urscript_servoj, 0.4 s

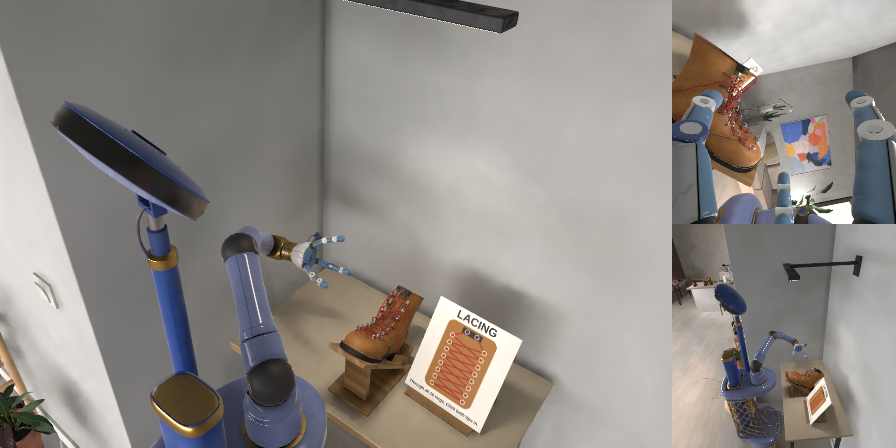R joints -61 56 -25 80 125 -107 -10, 493 144 1137, 17 -98 8, -65 -5 76, 142, tips 0 -82 146, 71 41 147, -71 41 147. Torso joints 579. Base. Camera -517 -618 2174, 65 50 -57, 62 -79 2
servoj([-1.0582, 0.9804, -0.4420, 1.3931, 2.1901, -1.8614, -0.1664])
rq_move(0)
set_thumb([0.000, -0.082, 0.146])
set_index([0.071, 0.041, 0.147])
set_middle([-0.071, 0.041, 0.147])
set_torso([0.579])
set_base([0.000, 0.000, 0.0000])

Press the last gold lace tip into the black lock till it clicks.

halt
